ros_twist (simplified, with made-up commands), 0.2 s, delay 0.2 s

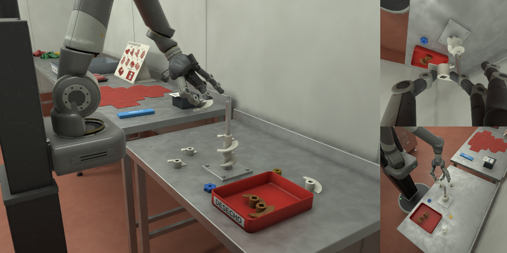R 496 69 288, 29 -50 -82, 89 44 5, 26, tips 0 -26 175, 30 95 176, 0 23 178, -30 95 176. Camera -141 -956 610, 47 82 -33, 86 -50 -1

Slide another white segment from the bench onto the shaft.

twist: {linear: {x: 0.164, y: -0.058, z: 0.083}, angular: {x: 0.00, y: 0.00, z: 0.00}}
gripper: {position: 0.011}
thumb: {thumb_x: 0.000, thumb_y: 0.000, thumb_z: 0.000}
index: {index_x: 0.000, index_y: 0.000, index_z: 0.000}
middle: {middle_x: 0.000, middle_y: 0.000, middle_z: 0.000}
ring: {ring_x: 0.000, ring_y: 0.000, ring_z: 0.000}
